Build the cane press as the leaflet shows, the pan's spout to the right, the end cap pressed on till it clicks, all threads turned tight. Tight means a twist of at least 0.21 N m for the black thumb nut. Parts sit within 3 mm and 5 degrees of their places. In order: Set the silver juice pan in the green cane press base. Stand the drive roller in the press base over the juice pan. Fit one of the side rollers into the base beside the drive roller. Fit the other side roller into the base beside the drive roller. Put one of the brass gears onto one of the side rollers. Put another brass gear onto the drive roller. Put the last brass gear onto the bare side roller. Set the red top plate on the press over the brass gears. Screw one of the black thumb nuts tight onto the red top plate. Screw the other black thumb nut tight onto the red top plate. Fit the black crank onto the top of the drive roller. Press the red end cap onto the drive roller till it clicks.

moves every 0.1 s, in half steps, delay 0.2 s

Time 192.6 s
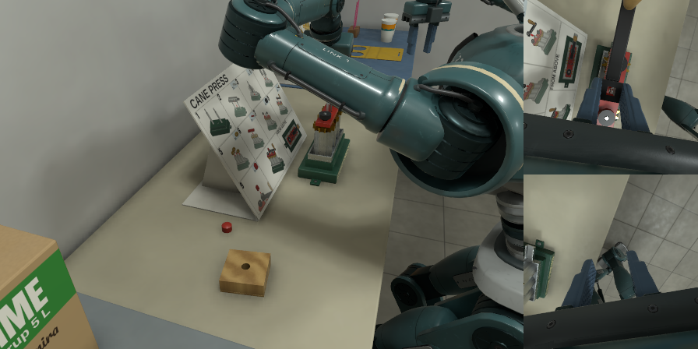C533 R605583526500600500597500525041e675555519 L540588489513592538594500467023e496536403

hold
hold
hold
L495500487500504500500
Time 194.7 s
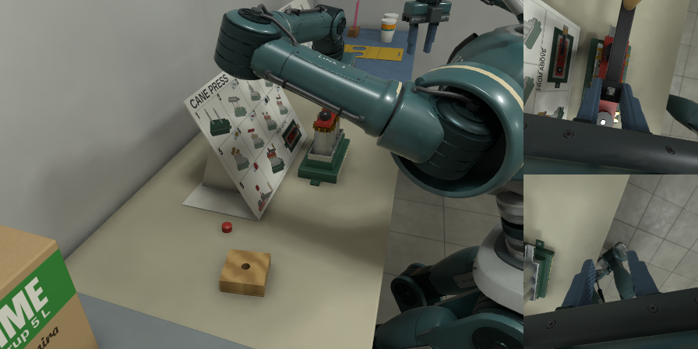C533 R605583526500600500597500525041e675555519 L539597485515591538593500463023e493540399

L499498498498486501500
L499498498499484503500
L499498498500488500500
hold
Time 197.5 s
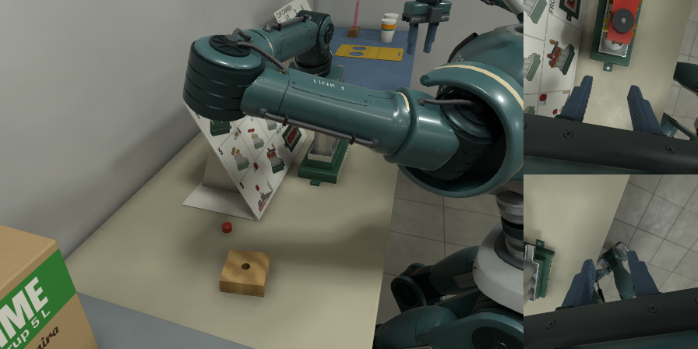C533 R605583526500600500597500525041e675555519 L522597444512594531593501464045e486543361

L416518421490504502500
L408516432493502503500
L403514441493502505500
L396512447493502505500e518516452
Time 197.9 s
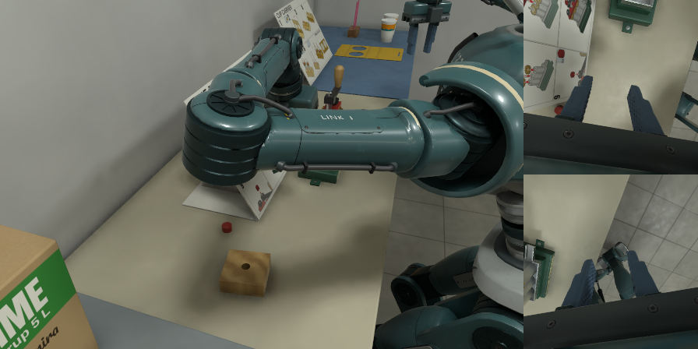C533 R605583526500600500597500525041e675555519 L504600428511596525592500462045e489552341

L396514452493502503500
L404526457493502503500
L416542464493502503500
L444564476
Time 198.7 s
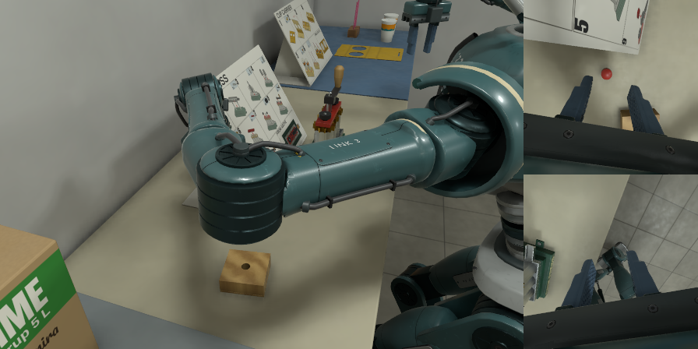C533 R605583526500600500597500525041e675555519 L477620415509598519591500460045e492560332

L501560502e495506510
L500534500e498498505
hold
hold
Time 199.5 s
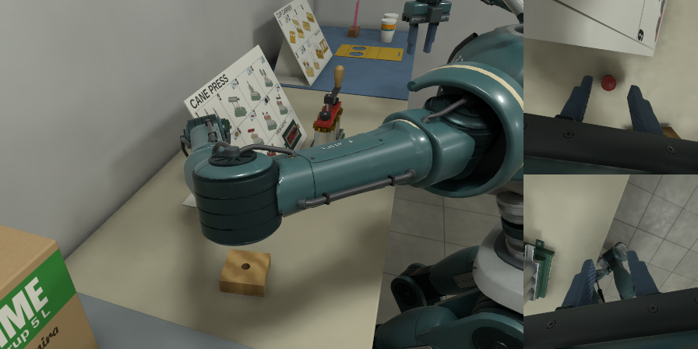C533 R605583526500600500597500525041e675555519 L477634415508598519591500460045e491561334

L499532498
L500520500
hold
hold
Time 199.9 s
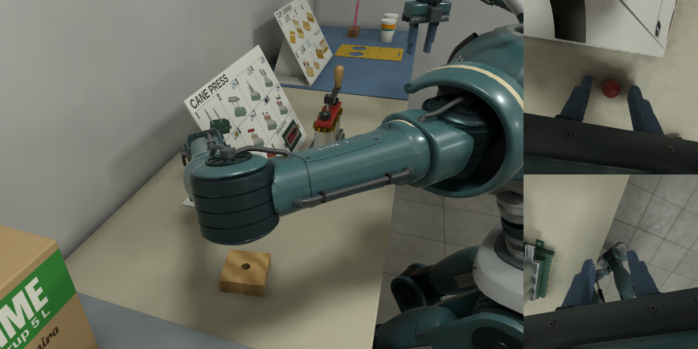C533 R605583526500600500597500525041e675555519 L476641415508598519591500460045e490563336

L500500500500500500464
hold
hold
hold
hold
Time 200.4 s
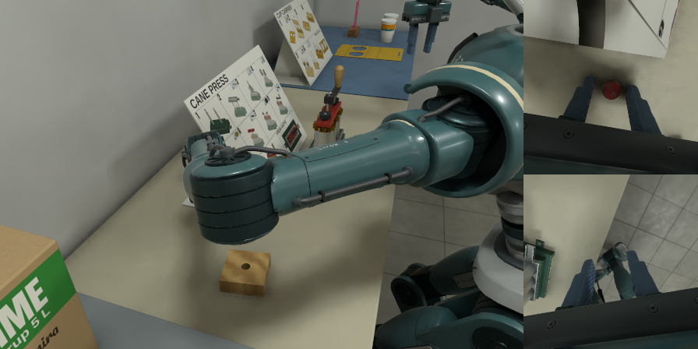C533 R605583526500600500597500525041e675555519 L476641415508598519591500460032e490563336

hold
L500496500
L500480500
L500460500
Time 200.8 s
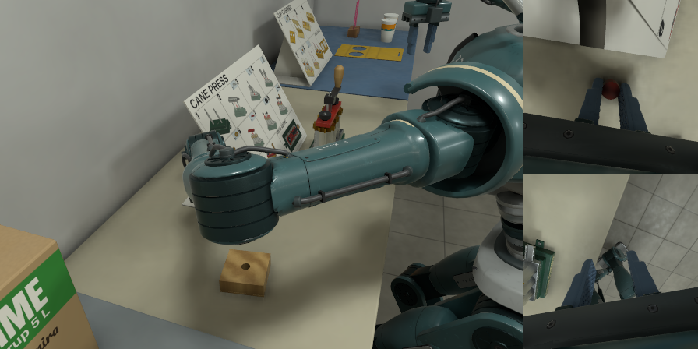C533 R605583526500600500597500525041e675555519 L476641415508598519591500460021e490563336

L500436500
L500416500
L500402500
L503398503
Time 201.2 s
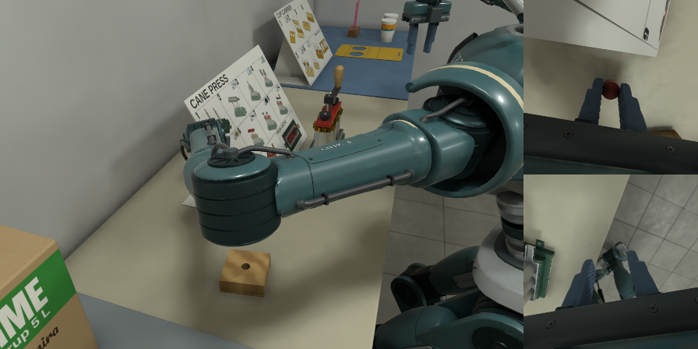C533 R605583526500600500597500525041e675555519 L476630415508598519592500460021e491561333

L519404521e496472512
L537416540
L553442559
L565464574500498500500
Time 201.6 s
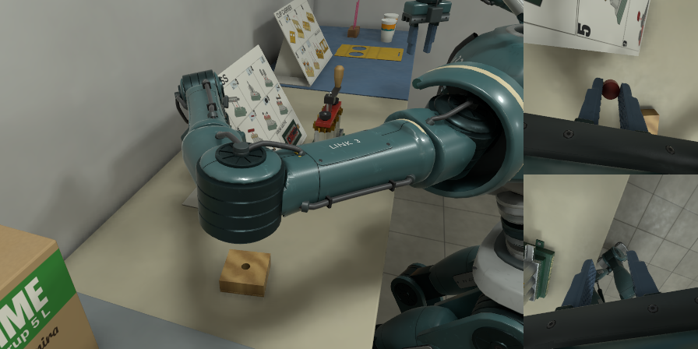C533 R605583526500600500597500525041e675555519 L480607419508598519592500460021e491556335

L569476581
L571480580500498500500e483462579
L571480580499498498500
L570476578500496500500
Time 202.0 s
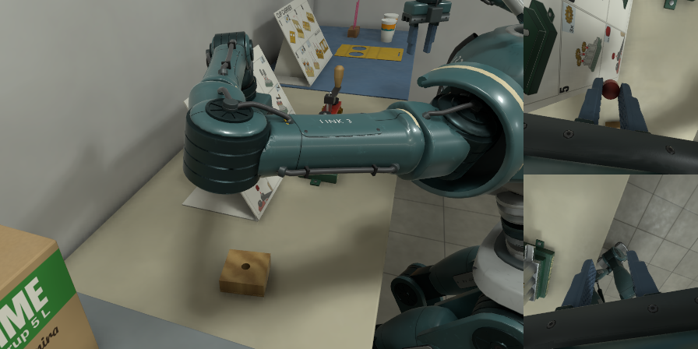C533 R605583526500600500597500525041e675555519 L493601434508598519592500461021e486549351

L570476578
L569474581502498499500e507464591
L569472579
L569470579502498499500
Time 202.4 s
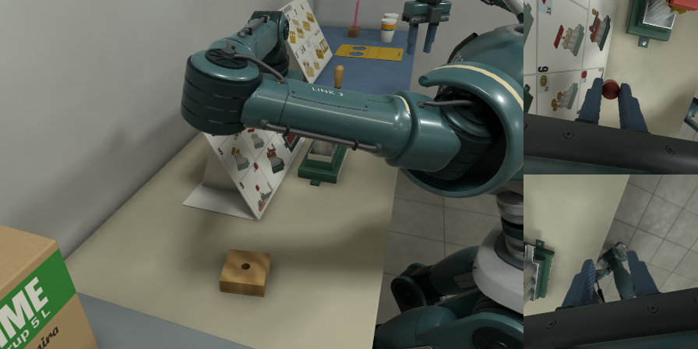C533 R605583526500600500597500525041e675555519 L510595454508598519593500463021e486541371

L568470577500498500500
L569470579500498500500e535470592
L569470579e542470589
L568470577502498499500e547476583
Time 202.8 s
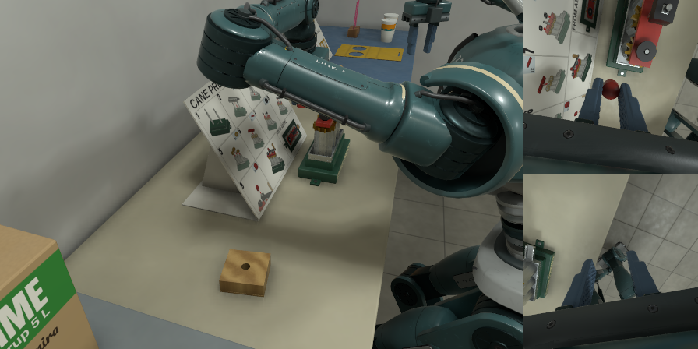C533 R605583526500600500597500525041e675555519 L523589469508598518593500464021e492535391

L561480569
L550496558502498499500
L531518537
L515534518
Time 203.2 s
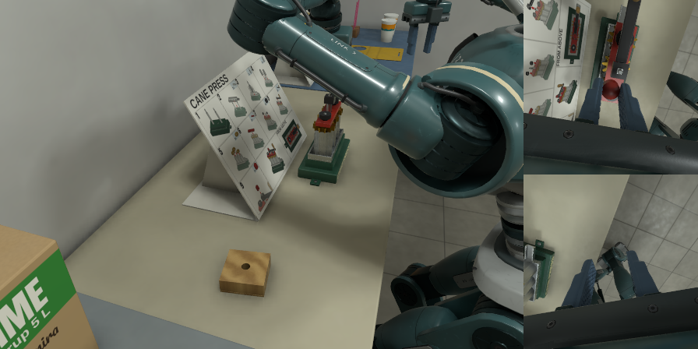C533 R605583526500600500597500525041e675555519 L538585486508598519594499465021e501532408

L503526503
hold
L500500500
hold
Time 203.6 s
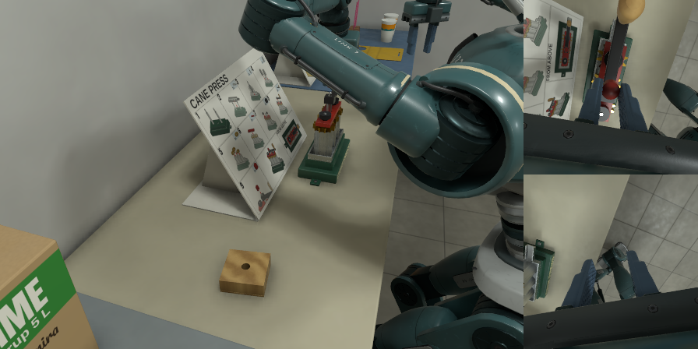C533 R605583526500600500597500525041e675555519 L540589488508598520594500466021e502534410

hold
hold
L495500487
L491502476501500502500
L492506479
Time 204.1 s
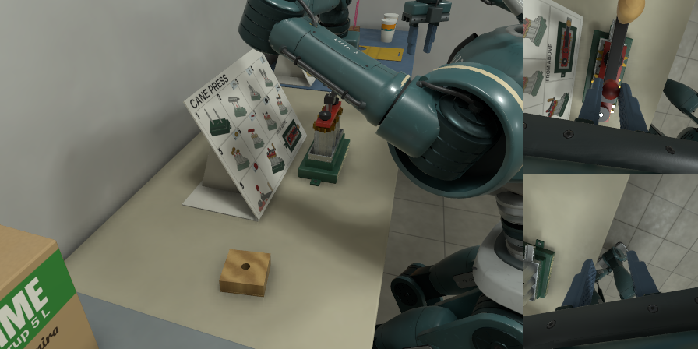C533 R605583526500600500597500525041e675555519 L540589487508598520594500466021e501534410

L496510491500500500500
L499514496
L499516498e499498498
L500516500e501500502
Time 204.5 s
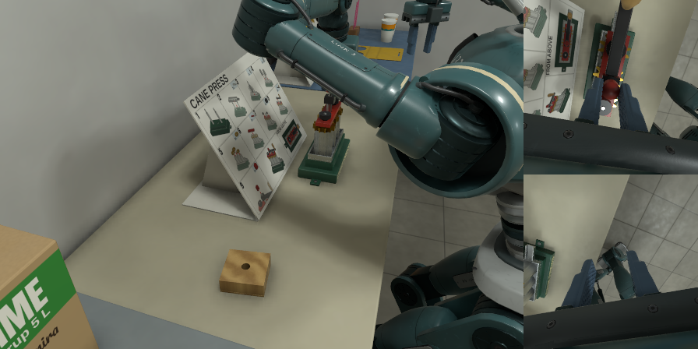C533 R605583526500600500597500525041e675555519 L539591484507598520594500466021e499535407

L501516502
L501520502
L501526502
L501526502
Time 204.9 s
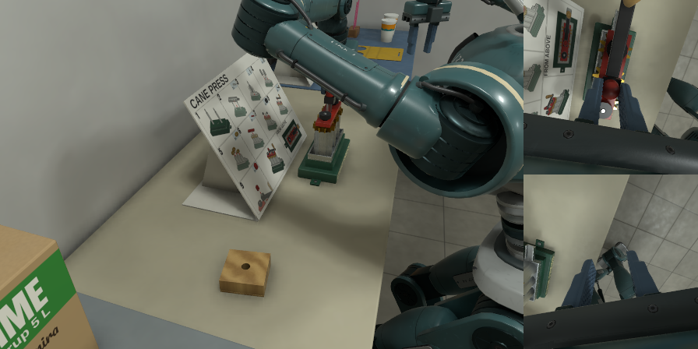C533 R605583526500600500597500525041e675555519 L539593484507598521594500466021e499535407

L501526502
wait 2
L500518500
L500512500
L500504500
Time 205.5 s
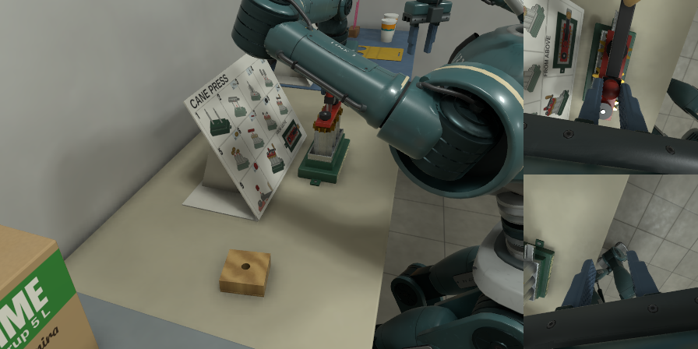C533 R605583526500600500597500525041e675555519 L539593484507597521594500466021e499535407

L500498500
L502496499
hold
hold
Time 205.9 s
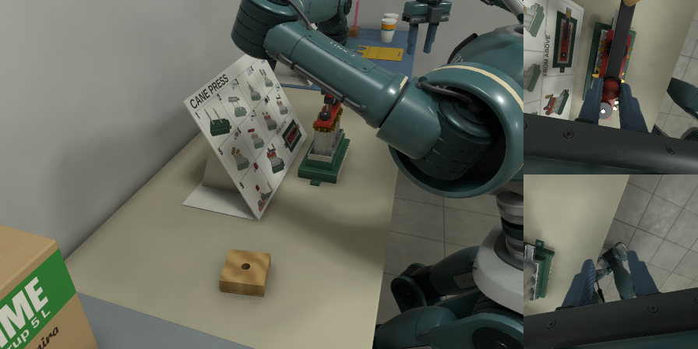C533 R605583526500600500597500525041e675555519 L539593484507598520594500466021e499535407

L500496500
hold
hold
L500496500500500500517
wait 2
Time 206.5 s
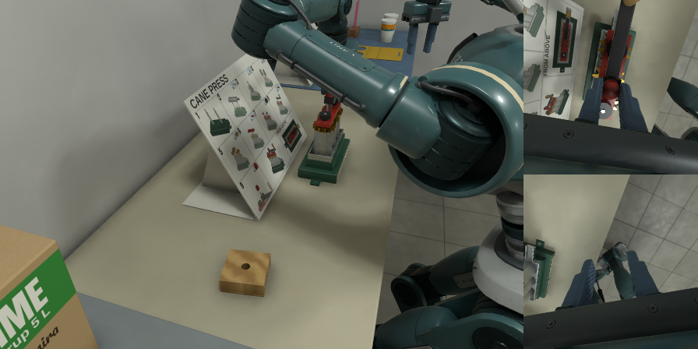C533 R605583526500600500597500525041e675555519 L539593484507598520594500466021e499535408

hold
L499498498
L499476498
L496454495
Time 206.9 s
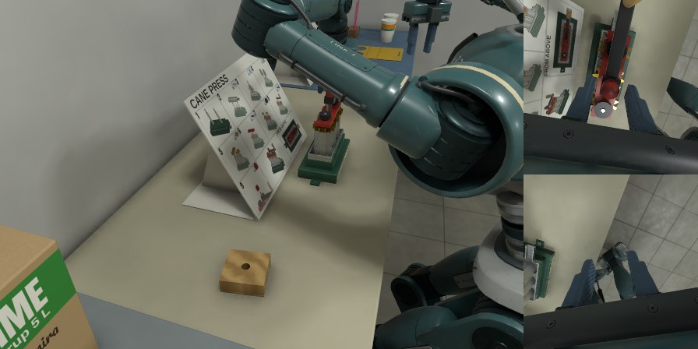C533 R605583526500600500597500525041e675555519 L539592484507598520594500466038e499535407

L472448472e490478463
L446452448e474480433
L429460433e467490418
L428462429
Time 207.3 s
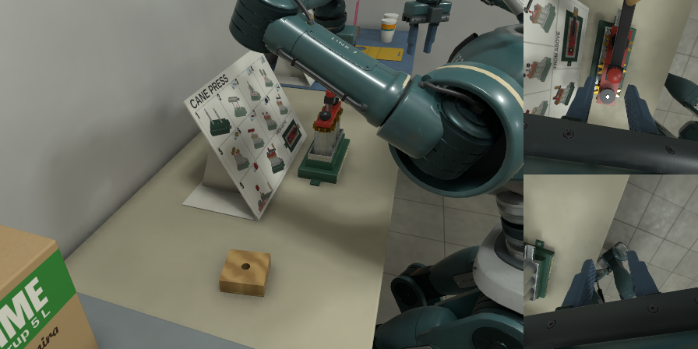C533 R605583526500600500597500525041e675555519 L533582478507598520594500466038e497531399

L429462431
L433460436
L446466448
L460476462e494498455
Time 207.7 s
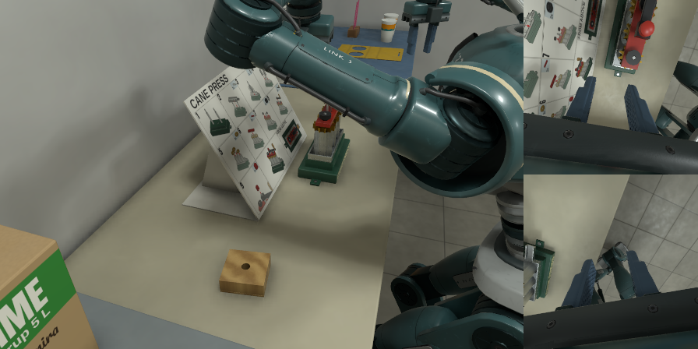C533 R605583526500600500597500525041e675555519 L516573462507598521594500466038e491531382

L480486480
L493496494
hold
hold
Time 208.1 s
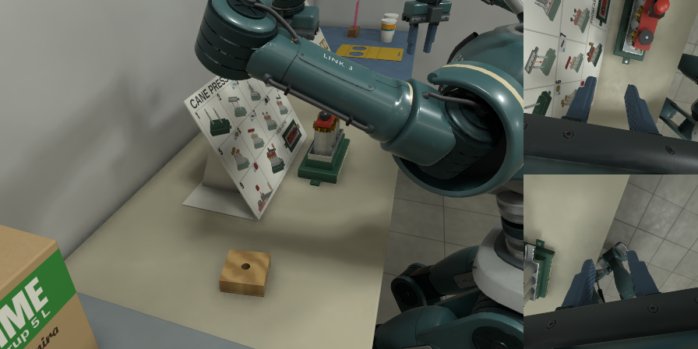C533 R605583526500600500597500525041e675555519 L512570458507598520594500466038e490531376

hold
hold
hold
hold
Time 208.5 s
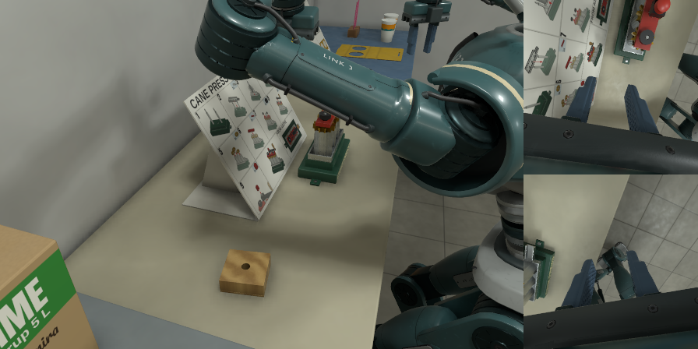C533 R605583526500600500597500525041e675555519 L512570458507598520594500466038e490531376

hold
hold
hold
hold
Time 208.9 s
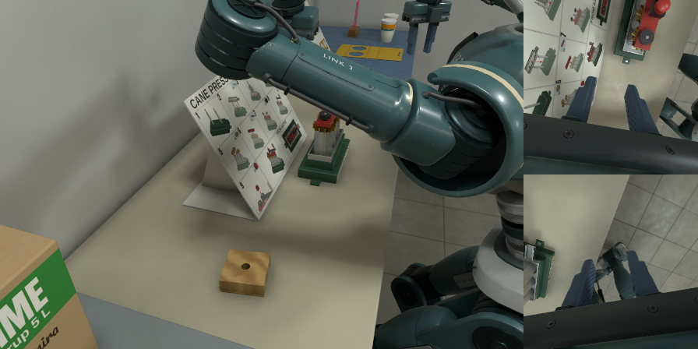C533 R605583526500600500597500525041e675555519 L512570458507598520594500466038e490531376

done
